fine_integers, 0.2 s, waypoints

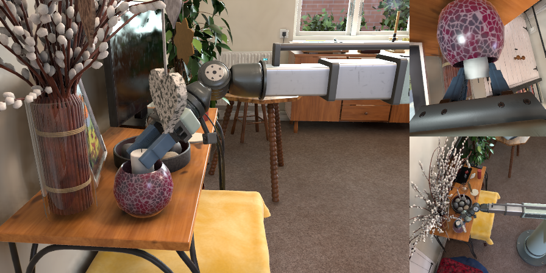R 904 219 118, 61 55 -57, -67 74 0, 43. Camera 723 825 377, 9 -94 -34, -100 -9 -1
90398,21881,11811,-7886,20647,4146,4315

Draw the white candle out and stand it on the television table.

90399,21881,12011,-7879,20643,4149,2971
